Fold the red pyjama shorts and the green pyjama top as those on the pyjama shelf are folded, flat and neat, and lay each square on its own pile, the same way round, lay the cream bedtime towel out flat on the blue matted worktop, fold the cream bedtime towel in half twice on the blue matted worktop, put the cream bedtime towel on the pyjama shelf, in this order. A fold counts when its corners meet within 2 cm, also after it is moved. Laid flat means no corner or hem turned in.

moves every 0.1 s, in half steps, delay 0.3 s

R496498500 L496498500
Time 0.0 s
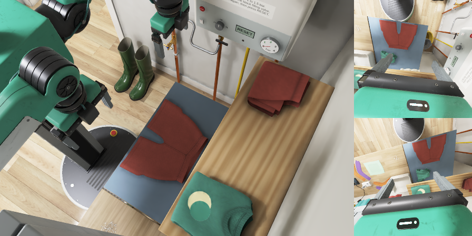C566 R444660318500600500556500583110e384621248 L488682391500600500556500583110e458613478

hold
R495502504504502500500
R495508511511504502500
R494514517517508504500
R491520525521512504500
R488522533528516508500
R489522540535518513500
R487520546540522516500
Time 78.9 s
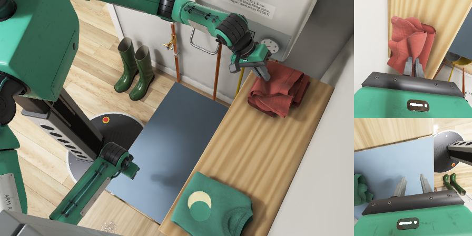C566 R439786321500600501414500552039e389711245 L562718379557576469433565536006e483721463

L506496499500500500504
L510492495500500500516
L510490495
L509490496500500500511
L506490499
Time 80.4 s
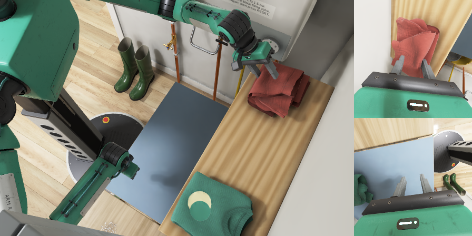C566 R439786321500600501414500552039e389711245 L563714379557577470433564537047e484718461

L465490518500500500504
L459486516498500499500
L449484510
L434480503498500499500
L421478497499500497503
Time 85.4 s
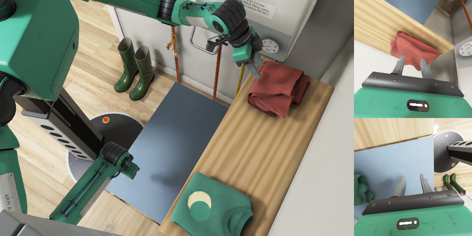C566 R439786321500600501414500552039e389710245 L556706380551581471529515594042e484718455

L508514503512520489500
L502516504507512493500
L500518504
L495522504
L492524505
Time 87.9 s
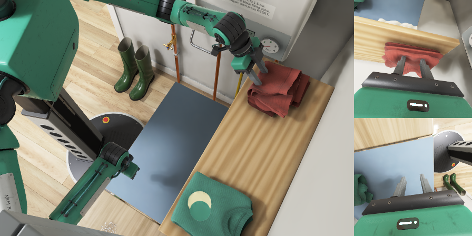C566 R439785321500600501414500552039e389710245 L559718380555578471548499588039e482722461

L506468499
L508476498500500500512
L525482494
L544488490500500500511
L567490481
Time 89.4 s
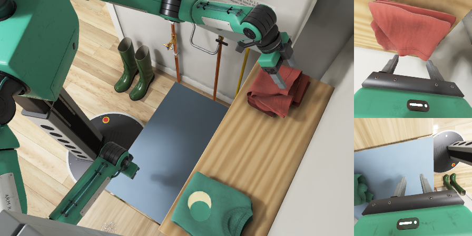C566 R439785321500600501414500552039e389710245 L577707375554579470548500588077e488706449

L508516503498500499505
L507516500
L507516500500500500506
L508514498
L508514498500498500504
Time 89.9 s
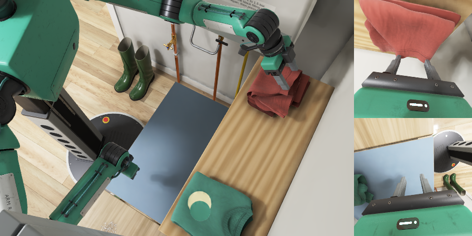C566 R439786321500600501414500552039e389710245 L579711374554579470548500588069e488707448

L507514497
L506514499501500498505
L504514498
L504512498
L503508499
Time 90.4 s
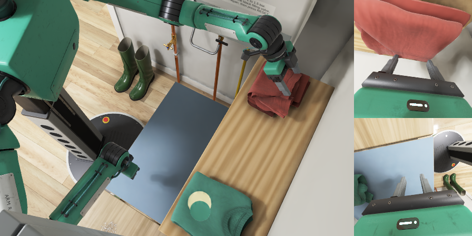C566 R439786321500600501414500552039e389710245 L582716373554579471548500588084e487707446

hold
hold
L501504503500500500500
L501500503
L498488503e504486500
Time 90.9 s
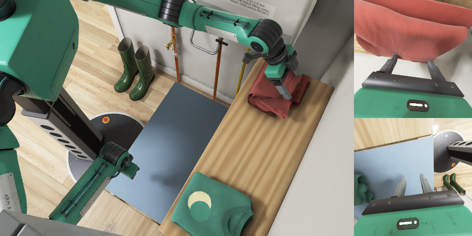C566 R439785321500600501414500552039e389710245 L583717372554579471548500588084e487707445

L497474505
L496464507
L491464506
L488464507
L486466508
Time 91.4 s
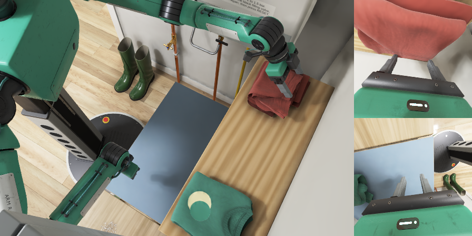C566 R439786321500600501414500552039e389711245 L583714372554579471548500588084e488705446

L477470507
L462472507
L442474508
L423474510
L405478508
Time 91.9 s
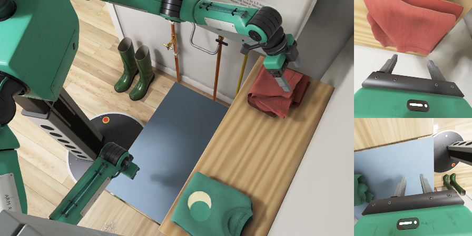C566 R439786321500600501414500552039e389710245 L579706373554579471548500588084e488703447

L403478507
L435486506
L476496504
hold
hold
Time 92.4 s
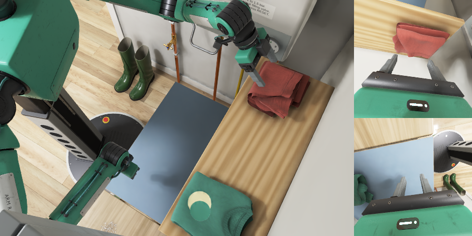C566 R439785321500600501414500552039e389710245 L557700374555578471548499588084e486712454

hold
L495496504
R500498500501506498500 L477496507500502500497
R508500495502520497500 L442498513500506500500
R513502491504528493500 L418502517500508500497e490528531
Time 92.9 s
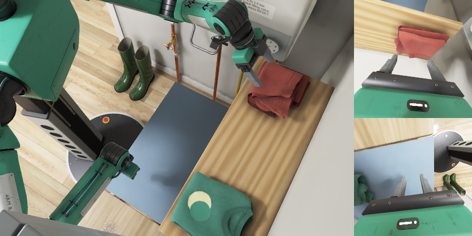C566 R439786321500600501414500552039e389710245 L557700374554579471548500588084e486712454

R515502491505530492500 L415504517499510502500
R516502489507532493500 L419506515499510502497
R519502489507532493500 L424508511500510500500
R519502489505530492500 L431510508500510500500
R517504487504530493500 L436512507499510502500
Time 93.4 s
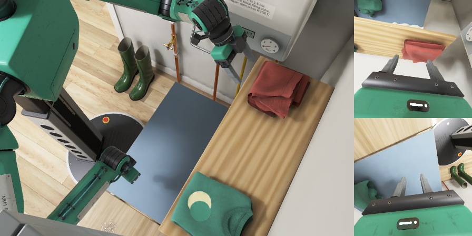C566 R442786319505600504427501568039e386710245 L541701377552579467553500585075e484717460

R517506487506530494500 L444514502499510502495
R520504487507530493500 L453514499500510500500
R520504487506530490500 L461522494500512500497
R522504488504528486500 L468530491498514499500
R523504486504528483500 L470546491498514499497
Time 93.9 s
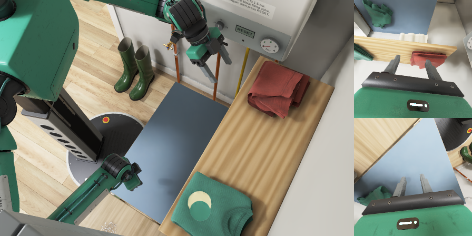C566 R448788315513599507449500586039e382710244 L524704378549579462561500579070e480724464

R523506486502528482500 L474564493497514498500
R524506485502528482500 L474580493497514498497
R526508486504528483500 L475590491497514498500
R525508483504528483500 L478596490497514498497
R525508483502526482500 L479600489497514498500
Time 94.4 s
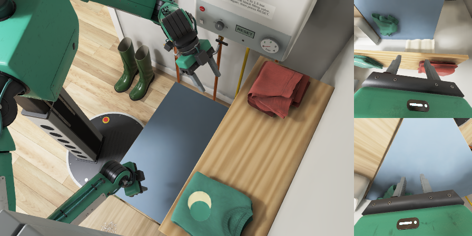C566 R455790311528596506474502597039e378710243 L517717375545577455570500571061e475733468

R527508484502526482500 L480602487497514498497
R527510484504528483500e501514506 L481598485498514496500
R525510483501528484500 L482592484497516498500
R525510483496526483500 L487586480495518497500
R526510486496524483500 L492586476494518498496
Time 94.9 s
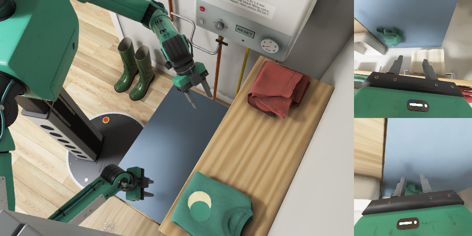C566 R462792306543590500500501600039e375713244 L511744371541575448579500562055e462746476

R526512486495524485500 L495584471494518498500
R524514485494526484500 L500582467495518497500
R524514485494526484500 L505584463495518497500
R524514485495524485500 L507586459494520498496
R525514483495524485500 L509582456494520498500
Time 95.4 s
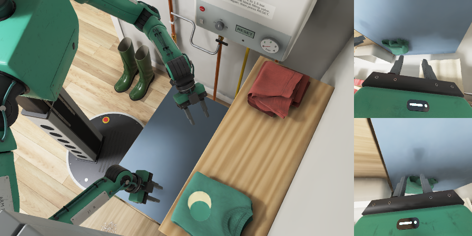C566 R469796301554583486524501597039e376719247 L509767364533572439588500548051e454753479

R524516485494526484500 L514584452495518497500
R526516486494526484500 L518582450495518497500
R519512489496518488500 L515564462495514497500
R508504495497508493500 L506528483
L498502499500502500497
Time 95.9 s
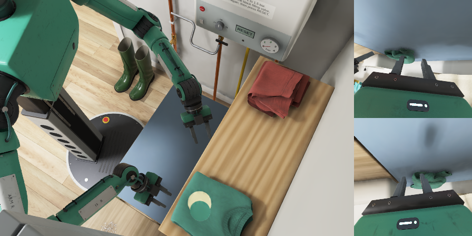C566 R477800296560574469546500589039e378730253 L513791351523568431595500532047e453755471

hold
hold
hold
hold
L499498502
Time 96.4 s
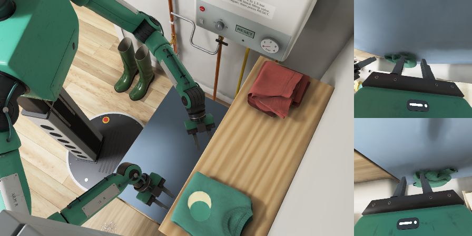C566 R478802295561571464551500586039e379734256 L514797347521567429596500527044e454755466

hold
R499496502
hold
R501498503
Re508498498
hold
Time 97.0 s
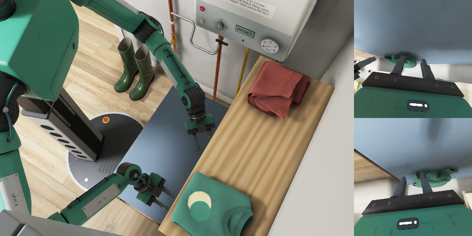C566 R479802294561571464551500586039e379734256 L515797347521567429596500527044e454755466

R501498503
R519498507502500504500
R539500513504500505496
R547504516503500507500
R544506514503500507500
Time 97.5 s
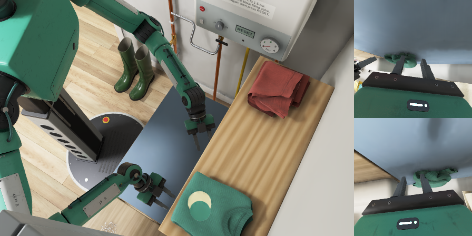C566 R479802295561571464551500586039e379733256 L515797347521567429596500527044e454755466

R535506508503500507500
R528504501504500505500
R519506496
R515508495502500501497
R513510494
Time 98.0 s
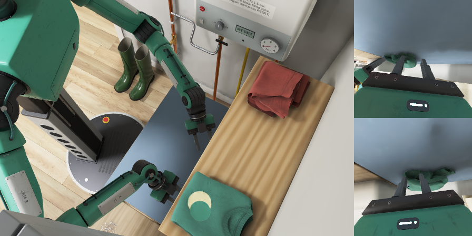C566 R491804297556576466551500586035e388737260 L515797347521567429596500527044e454755466

R513510494e516500505
R510512495
R508512495
R505514496
R504514498
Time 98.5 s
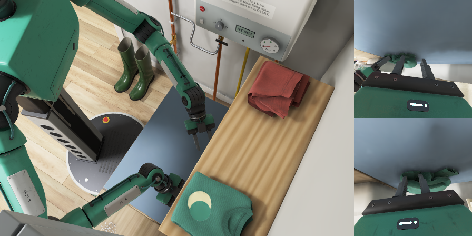C566 R495807295555577467551499586032e392737262 L515797347521567429596500527044e454755466

R502508501
hold
hold
hold
R499504502
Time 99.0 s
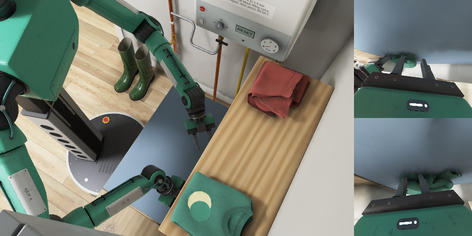C566 R497809294555576467552499586032e393738263 L514797347521567429596500527044e454755466

R499504502500500500494
hold
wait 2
R499504502500500500495
hold
hold
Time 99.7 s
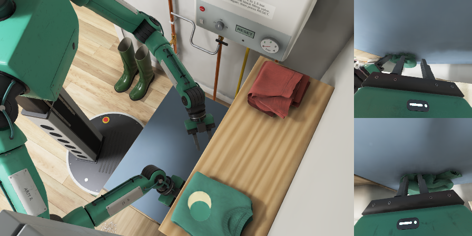C566 R497809294556576467552500586026e393739263 L515797347521567429596500527044e454755466

hold
R499504502501500503494
hold
R497504501500500500500
hold
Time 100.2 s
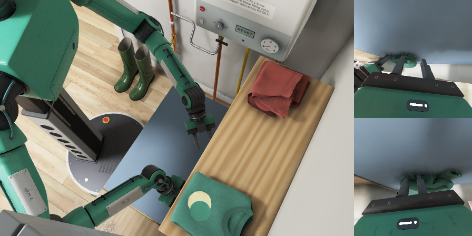C566 R497809294556576467552500586016e393739263 L515797347521567429596500527044e454755466

R497504501500500500494
hold
hold
hold
R497504501499500502497
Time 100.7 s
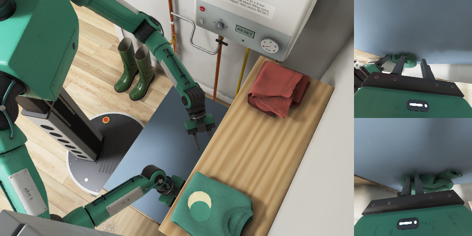C566 R497809294556576467552500586010e393739263 L515797347521567429596500527044e454755466

hold
hold
R497504501502500501500
R497504501502500501495
hold
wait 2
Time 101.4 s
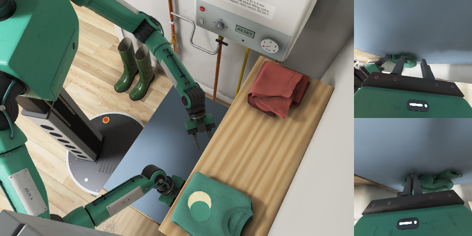C566 R497809294555576467552500586005e393739263 L515797347521567429596500527044e454755466

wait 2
R482496505
R467490510
R460484515
R459478516
R459476516e484488488
R456476517e484488488
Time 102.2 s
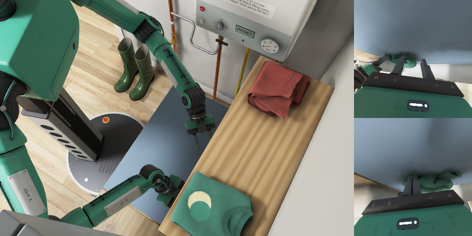C566 R494809295555577467552500586002e391738262 L515797347520567429596500527044e454755466

R454476520502500504500e483488486
R450476523505500508500e484488488
R446472525505500510500e485484486
R442470527505500510500
R441470529505500510500
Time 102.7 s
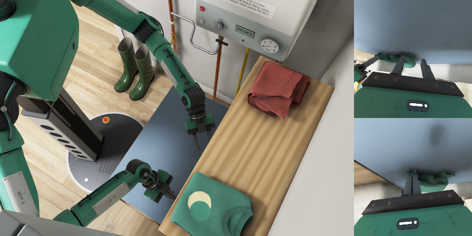C566 R483803299554578468551500586002e385735258 L515797347520567429596500527044e454755466

R443468530506502509500
R447466528505502510500
R453466529507500512500
R458464528507500512500
R461462527507500512500
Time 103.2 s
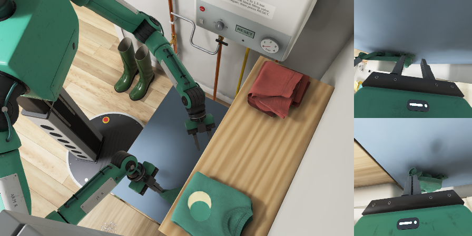C566 R468796306547584472552500586002e380731254 L515797347520567429596500527044e454755466

R464460527507500512500e507486493
R465458525507500512500e510486492
R466456523507500512500e509488494
R466456523506500513500e509490496
R469452523506502513500
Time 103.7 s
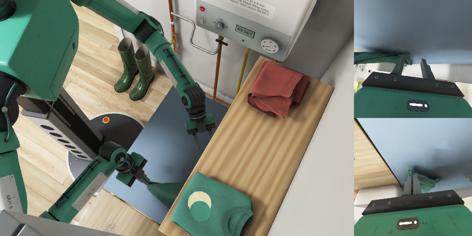C566 R456786313538590478551499586002e378728252 L515797347521567429596500527044e454755466

R472450522509502513500
R473450521509500513500
R478452517507500512500
R485468512
hold
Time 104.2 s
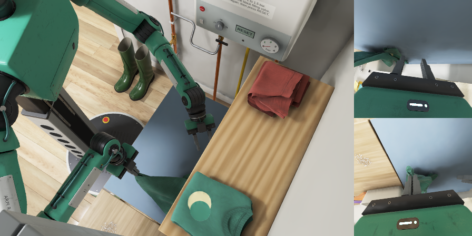C566 R448774318527595484552500586002e380725251 L515797347521567429596500527044e454755466

R498498503
hold
hold
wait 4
R526478504498496499500 L496492521500502500500
R551458509498494496500 L494486539500504500500
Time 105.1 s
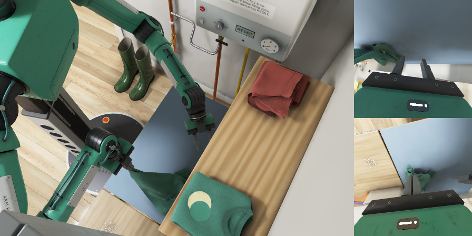C566 R445768320523597487552500586002e382724250 L515797347521567429596500527044e454755466

R563448512496492495500 L497482550499506502500
R561446513497492493500 L495480549497506501500
R556446512497492493500 L493476545498506499500
R554444513497492493500e560490514 L489476543500506500500
R550442515498492496500e562486514 L490474541500506500500
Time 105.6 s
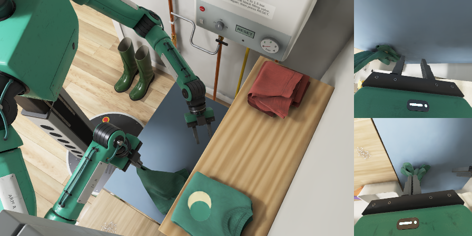C566 R455760321526596486547500588002e390725252 L514794355518567428597500524044e454754472

R548442518497492493500e560472510 L490476541500506500500
R546442520496488491500e556460505 L490472541497506501500
R545438522496484488500e549464505 L488468542496506500500
R545436522495482485500 L486466544496508500500
R544434523496482483500 L488462542496506500500
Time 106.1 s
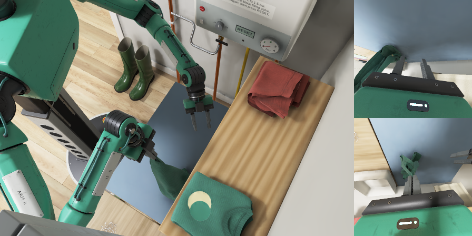C566 R471743326533593486539500592002e408718256 L512787367514566427598500519044e454751486

R542434524496482483500 L487460539496506500500
R539432525495482485500 L486462536496506500500
R532432525495482485500 L487462532496506500500
R526430526495484485500 L487462527496506500500
R518432523497486486500 L489466521496506500500
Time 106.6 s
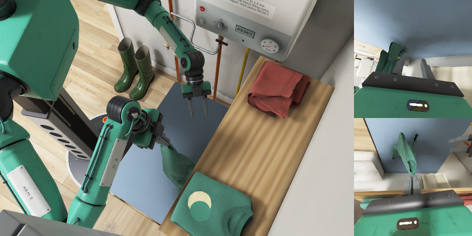C566 R482728331546588489525499597002e417713259 L509779377511564424599500514044e453747496

R514430523499486487500e528452501 L489468517496504500500
R511430524500488488500e527436496 L490468515496502500500e502486520
R508428524500488488500e526444504 L491468513496502500500
R506428525499488490500e525462509 L491468513496502500500
R503428525499488490500e523464508 L492470512496502500500
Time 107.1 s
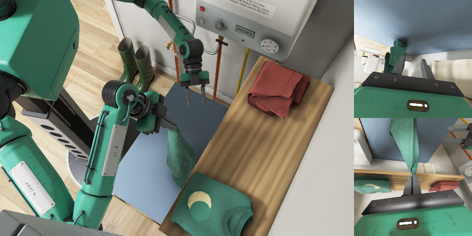C566 R488710337558581494511500599002e426705261 L506770383508561421600500509044e452744504

R498426525500488488500e516444501 L493470507497502501500
R495430523499488490500e513442501 L494472506497502501500
R494456513e507462500 L494482501
R495486504499498497500e502488501 L496494500
R497498501501500498500e498500499
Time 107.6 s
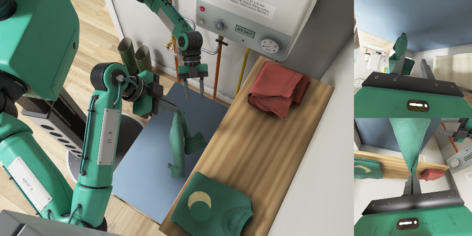C566 R489691344566575500500500600002e432691262 L505762386506558419600500508044e451741509

Re500508500 L498498499
hold
hold
hold
hold
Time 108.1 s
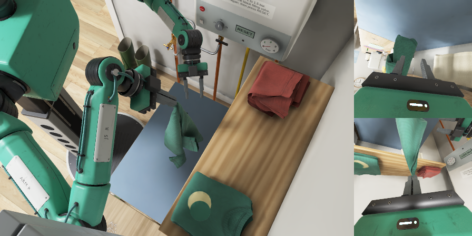C566 R489688345567574502498500600002e433686262 L504761386506558418600500507044e452740509

R496498500
L498498499
hold
hold
hold
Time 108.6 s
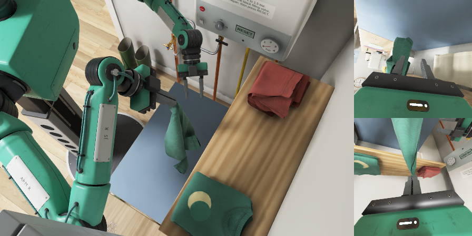C566 R489688345567574501498500600002e433686262 L504761386506558418600500507044e452740509

R496498500
hold
hold
hold
hold
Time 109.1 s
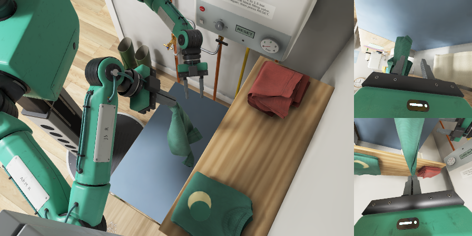C566 R488688345567574501498500600002e433686262 L505761386506558418600500507044e452740509

hold
hold
hold
hold
hold
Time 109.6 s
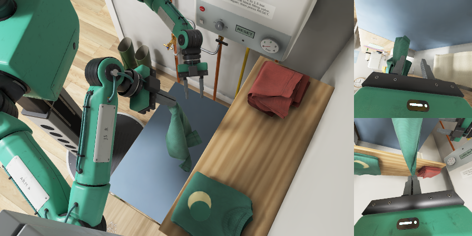C566 R488688345567574501498500600002e433686262 L505761386506558418600500507044e452740509

hold
hold
hold
hold
hold
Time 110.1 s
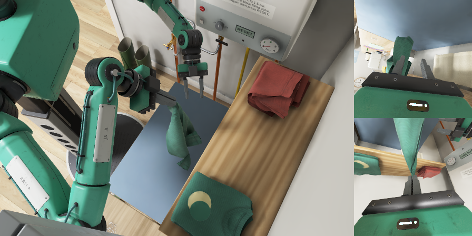C566 R488688345567574501498500600002e433686262 L505761386506558418600500507044e452740509

hold
hold
hold
hold
hold
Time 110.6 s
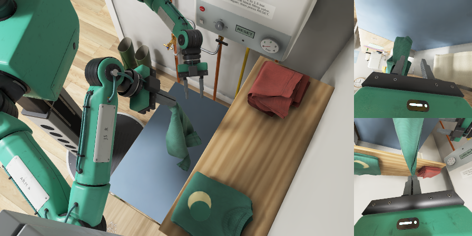C566 R488688345567574501498500600002e433686262 L505761386506558418600500507044e452740509

hold
hold
hold
hold
hold
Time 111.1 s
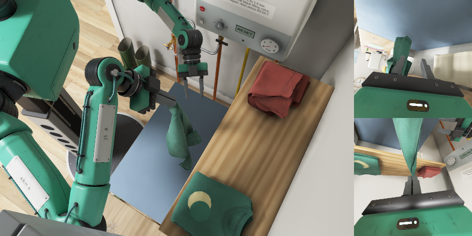C566 R488688345567574501498500600002e433686262 L505761386506558418600500507044e452740509

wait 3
L476470485498506499500
L454442471498512499497
L446434466497514501500
L450442466497516501500
L457452468497516501500
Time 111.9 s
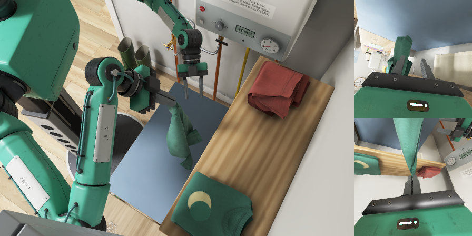C566 R489688345567574501498500600002e433686262 L503759385505557418600500506044e452740509

L461460468497514501500
L467472470497514501500
L472482470497514501497
L476492471
L481498471
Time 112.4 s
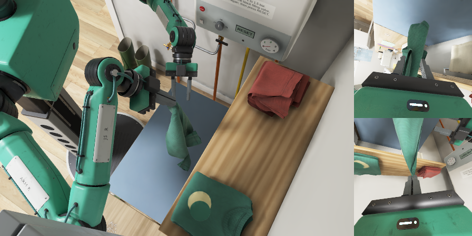C566 R488688345567574501498500600002e433686262 L491744376494555417600500492041e458738503

L485504471
L487508473
L491514473
L497520472
L501530472
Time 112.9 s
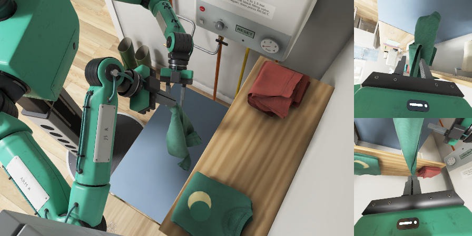C566 R488688345567574501498500600002e433686262 L486743368488554417599500486038e460740497

L503534473
L502522485501500498500
hold
hold
L496498502
